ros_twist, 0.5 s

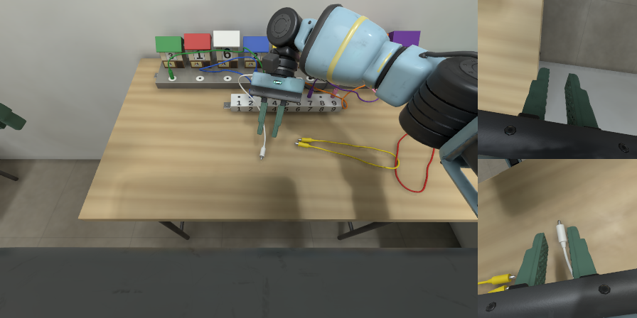R 508 -68 63, -69 17 -71, 25 97 -1, 24. L 435 391 183, 8 0 -100, 8 100 0, 20. Base. Head 0 60. Camera 213 0 444, 50 0 -87, 0 -100 0

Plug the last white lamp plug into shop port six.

right_twist: {linear: {x: -0.031, y: 0.010, z: -0.081}, angular: {x: 0.00, y: -0.01, z: 0.02}}
right_gripper: {position: 0.024}
left_twist: {linear: {x: 0.000, y: 0.000, z: 0.000}, angular: {x: 0.00, y: 0.00, z: 0.00}}
left_gripper: {position: 0.020}
cmd_vel: {linear: {x: 0.000, y: 0.000}, angular: {z: 0.000}}
head: {pan: 0.00, tilt: 0.00}
